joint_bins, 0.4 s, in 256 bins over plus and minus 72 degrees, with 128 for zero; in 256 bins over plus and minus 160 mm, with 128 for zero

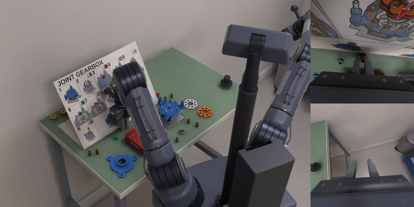R joints 46 40 7 37 15 68 -61, 581 -625 187, 63 12 -77, 18 -98 0, 30. L joints -14 34 -16 100 -15 49 32, 476 212 21, 0 0 -100, 37 -93 0, 11. Torso joints 460. Base. Camera -775 595 1282, 69 -29 -66, -39 -92 0

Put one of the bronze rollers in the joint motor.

128 128 128 128 128 128 128 70 120 121 133 127 125 139 122 1 128 128 128 128
